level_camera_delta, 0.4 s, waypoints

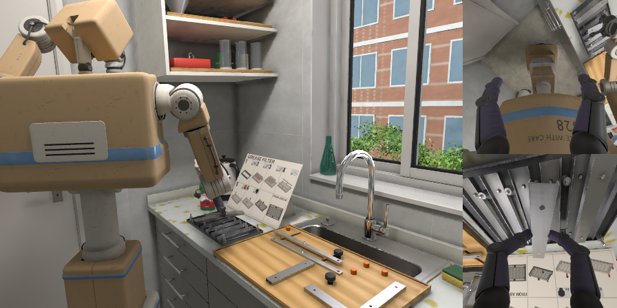R -60 483 1290, 27 96 11, -38 0 92, 23, tips 0 -20 145, 0 20 146. L -428 48 1180, 0 100 0, 100 0 0, 126, tips 0 75 146, 0 -74 147. Base. Camera 552, -1 17 99, 100 4 0

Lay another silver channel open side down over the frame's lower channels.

R464516536500479500485t500524489i500466483 L500500500500500500500 B500500500
